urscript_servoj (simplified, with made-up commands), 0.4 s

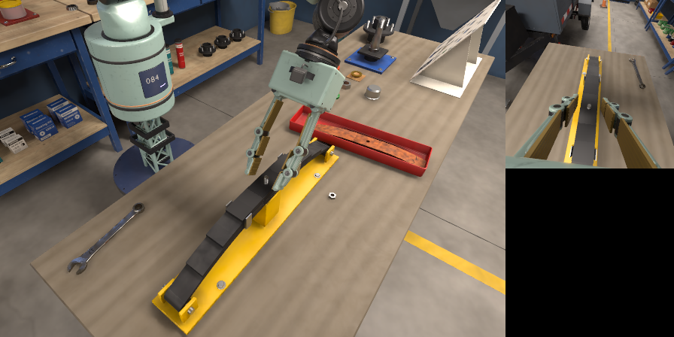R joints 5 48 87 -49 53 -62, 905 -275 158, 1 -60 -80, -100 -2 0, 60. Torso joints 147. Camera 1173 -673 645, -43 56 -71, 78 62 2
servoj([0.0821, 0.8312, 1.5255, -0.8516, 0.9188, -1.0903])
rq_move(167)
set_torso([0.147])

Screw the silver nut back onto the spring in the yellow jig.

servoj([0.0717, 0.7801, 1.4566, -0.6910, 0.9443, -1.2877])
rq_move(176)
